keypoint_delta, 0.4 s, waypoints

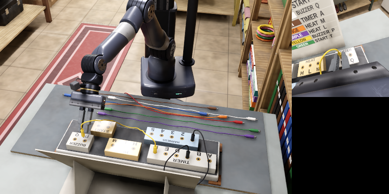R -207 785 770, -15 71 -69, -98 0 20, 11. Base. Camera 1022, 0 64 77, 100 -1 0

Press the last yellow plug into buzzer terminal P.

R503521499490499501511500497 B500500500
